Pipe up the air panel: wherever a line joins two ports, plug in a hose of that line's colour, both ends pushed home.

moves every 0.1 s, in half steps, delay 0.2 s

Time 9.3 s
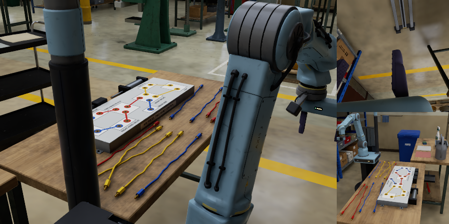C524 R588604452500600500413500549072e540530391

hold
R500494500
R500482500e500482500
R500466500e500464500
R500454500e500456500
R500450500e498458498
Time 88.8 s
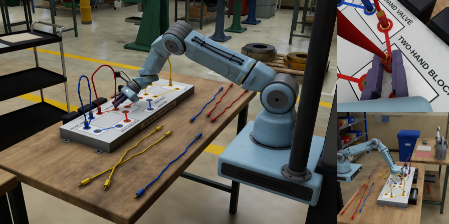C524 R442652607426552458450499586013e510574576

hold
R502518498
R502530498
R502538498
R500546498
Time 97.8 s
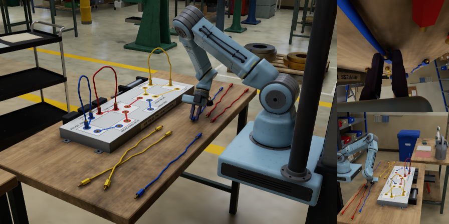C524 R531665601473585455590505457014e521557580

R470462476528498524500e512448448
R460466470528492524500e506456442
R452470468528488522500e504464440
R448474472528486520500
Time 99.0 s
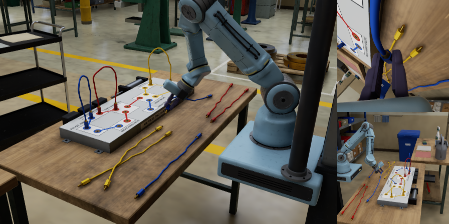C524 R501647586442582494582558503014e524538547

R446476456530480514500e502496426
R450476452530480512500
R452480450532480510500
R454482448532482508500
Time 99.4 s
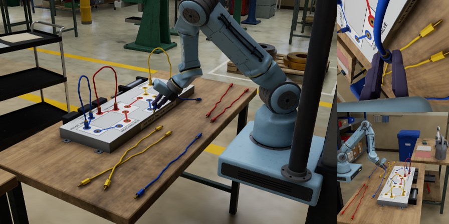C524 R489642577435576502573562529014e524538531

R456488450532482506500
R456490452534482506500
R452494460534484504500e498538408
R444494466536486504500e494548410
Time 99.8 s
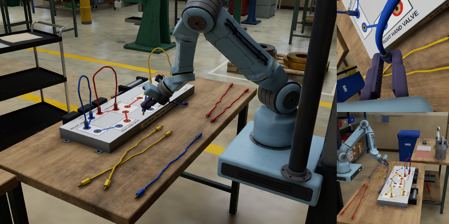C524 R479639566430571510564556553014e525539514

R430496472536486506500e490556418
R422496476536488506500
R416498478536488504500
R416500478536490502500
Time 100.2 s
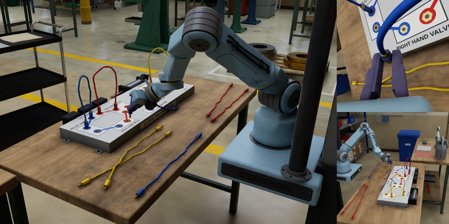C524 R465638560426564521556540573014e524549495

R412506484538492502500
R410514486538492500500
R422522494536496496500
R444528504530498492500
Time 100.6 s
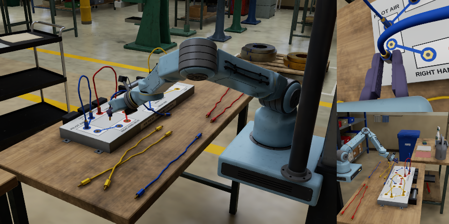C524 R446638556424556533550518585014e521565481

R464530508518500494500
R476528512
R490516510
R498506504
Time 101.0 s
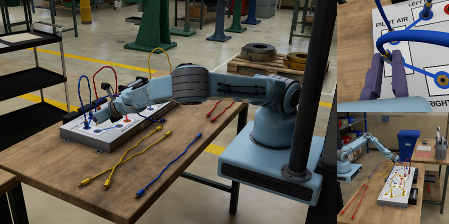C524 R434645557426553542549500587014e516583477

hold
R500500500
hold
hold
hold
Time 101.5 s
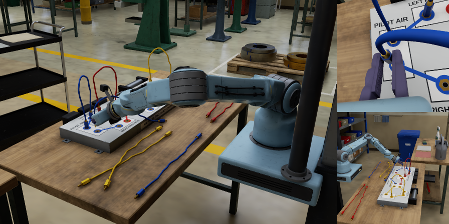C524 R434645557426553542549501587014e515584477

hold
R506510502
R510520504
R506520502
R500516500
R500516500
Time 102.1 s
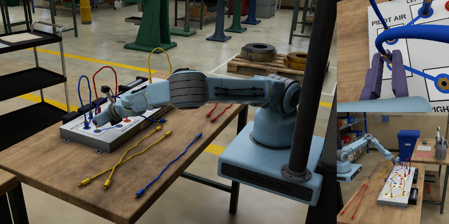C524 R435648558426553542549501587014e515586477

R500516500
R500516500
R500518502
R500516502
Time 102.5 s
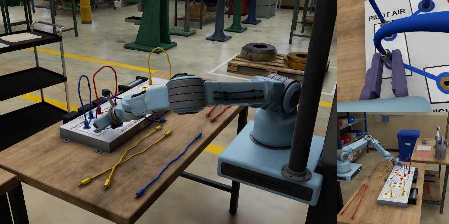C524 R435651558426553541549501587014e514589476

R500510502502500498500
hold
hold
hold
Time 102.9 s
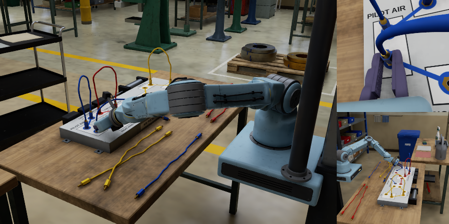C524 R435653558425552542549501587014e514592476

hold
hold
R500518502
R500530502
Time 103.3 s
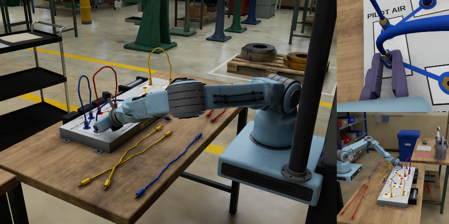C524 R435653558425552542549501587014e514592476

R500540502
R500546502
R500544500
R500542500
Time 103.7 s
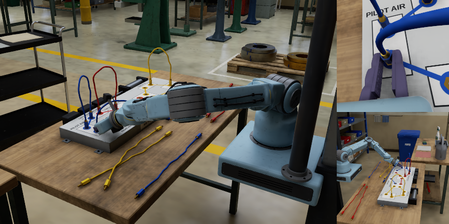C524 R435654558424550542549501587014e514596475

R500530500
R500516500
R500504500
R500494500
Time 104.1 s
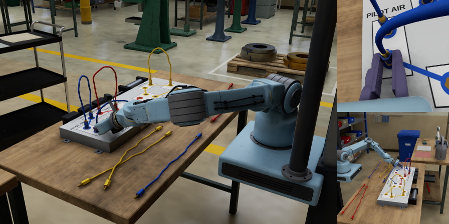C524 R435654558424550543550501587014e514596474

R500492500
hold
R502492500
hold
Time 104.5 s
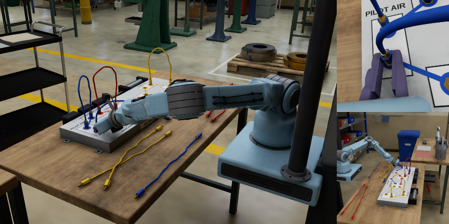C524 R435654558426553542549500587014e514593476

hold
hold
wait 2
R502492500500500502512
hold
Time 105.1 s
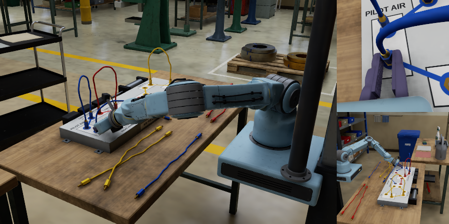C524 R435654558426553542549500587014e514592476

hold
hold
R506494498
R518470494
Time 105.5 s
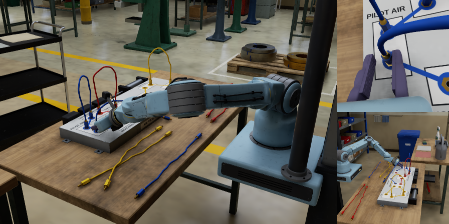C524 R435653558426552542549500587026e514592476

R530448490498494496500
R540438486494484486500
R548444498492476480500
R562462526490470478500
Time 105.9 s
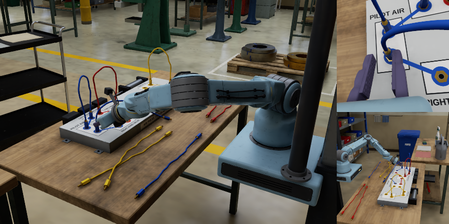C524 R438647556426553540547500588026e517584475

R570486550492470476500
R570500560494470476500e482448586
R568506562494470476500e478462588
R568508566496470474500e478470590
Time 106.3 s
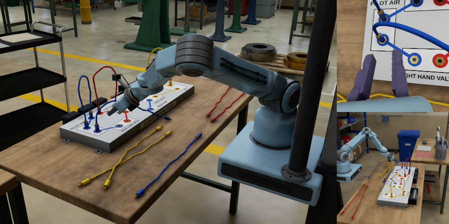C524 R451638561429567521528500596026e519562487

R568508568496470474500e480478586
R568508566498470474500
R566508566500470474500
R568508566502470474500
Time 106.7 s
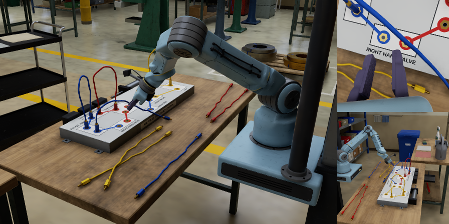C524 R466639574439579504506500600026e514555506

R568510564502470474500e480512566
R566510564504470476500e478520558
R564514560506470476500
R560518558508472476500
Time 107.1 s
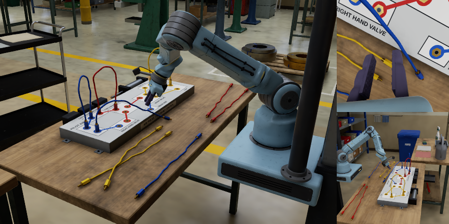C524 R481641588455589492482500598026e511555522

R554522550508472478500
R542522540510470478500
R528518526508476482500
R512510512504488490500
